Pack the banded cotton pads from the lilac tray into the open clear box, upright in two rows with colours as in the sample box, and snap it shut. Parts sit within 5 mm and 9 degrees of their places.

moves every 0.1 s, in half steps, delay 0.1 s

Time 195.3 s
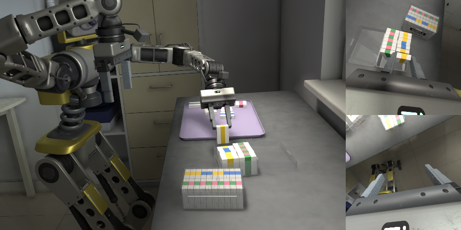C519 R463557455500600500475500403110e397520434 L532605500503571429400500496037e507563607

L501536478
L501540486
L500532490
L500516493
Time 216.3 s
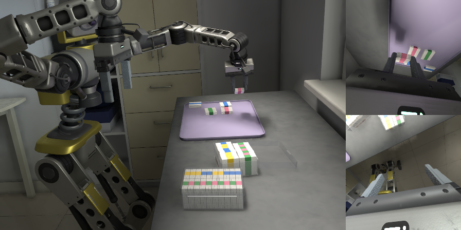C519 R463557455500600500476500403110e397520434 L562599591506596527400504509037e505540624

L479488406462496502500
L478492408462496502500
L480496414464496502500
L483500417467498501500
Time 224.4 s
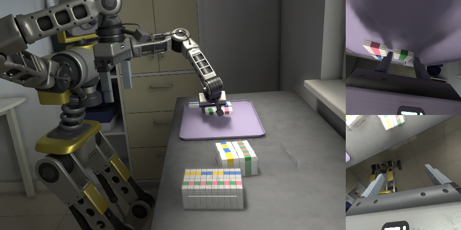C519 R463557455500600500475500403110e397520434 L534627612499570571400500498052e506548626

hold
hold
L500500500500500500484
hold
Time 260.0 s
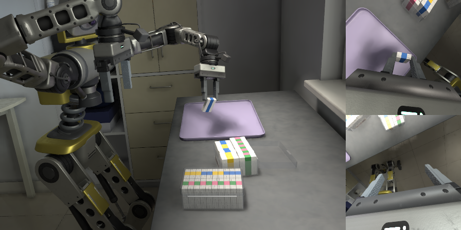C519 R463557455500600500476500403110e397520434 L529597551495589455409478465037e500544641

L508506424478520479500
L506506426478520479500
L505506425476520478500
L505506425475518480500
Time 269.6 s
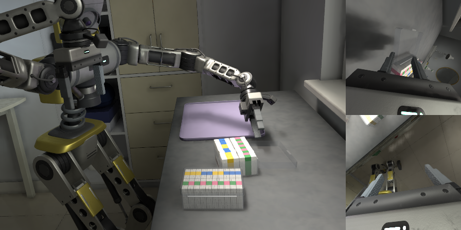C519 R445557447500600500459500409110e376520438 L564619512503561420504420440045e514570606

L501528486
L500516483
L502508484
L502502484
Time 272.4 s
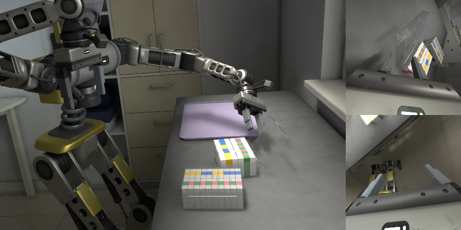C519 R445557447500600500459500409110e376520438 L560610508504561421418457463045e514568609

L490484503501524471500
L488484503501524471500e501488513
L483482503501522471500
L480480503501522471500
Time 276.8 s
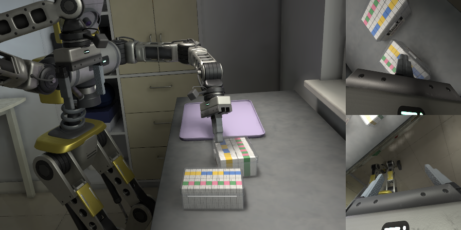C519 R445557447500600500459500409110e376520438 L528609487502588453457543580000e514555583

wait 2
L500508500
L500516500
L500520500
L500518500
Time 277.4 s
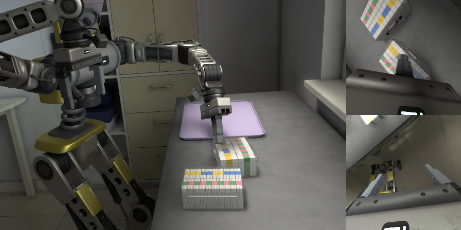C519 R445557447500600500459500409110e376520438 L528611487502588453457543580000e513556583

L500516500
L500516500
L500518500
L502518501
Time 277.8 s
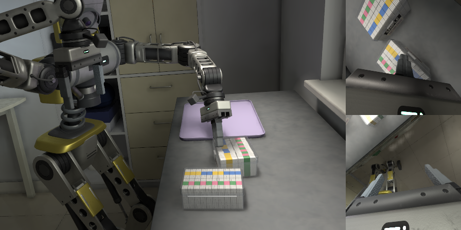C519 R445557448500600500459500409110e376520438 L527613487502588453458544579000e513557583

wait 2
L502512501
hold
L502510501
L502502501
L502490501
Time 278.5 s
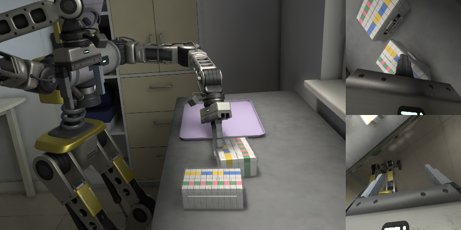C519 R445557447500600500459500409110e376520438 L527614487502588453458544579000e513557583

L500464503
L495438506500500500540
L486422517500500500540
L479418526500500500540
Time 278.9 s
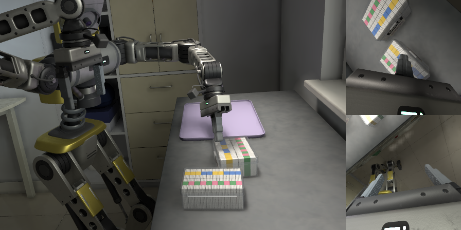C519 R445557447500600500459500409110e376520438 L527606487502588453457543580010e514554584

L474420536500500500540
L470428538502500501540
L474442533502500501532
L480458525
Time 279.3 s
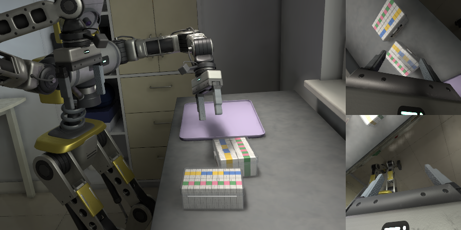C519 R445557447500600500459500409110e376520438 L521587495502589454457543580104e515543594

L490474515
L495488506
hold
L500500500
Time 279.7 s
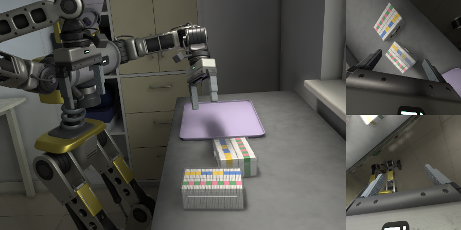C519 R445557447500600500459500409110e376520438 L519583498502589454457543580110e515541596

hold
L500500500
hold
hold
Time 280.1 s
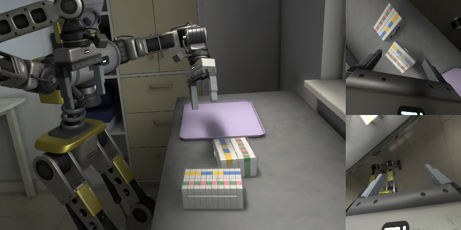C519 R445557447500600500459500409110e376520438 L519583498502589454457543580110e515541596

hold
hold
hold
hold
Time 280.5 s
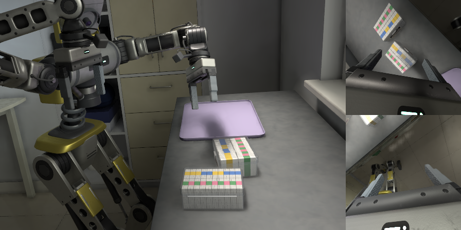C519 R445557447500600500459500409110e376520438 L519583498502589454457543580110e515541596

done
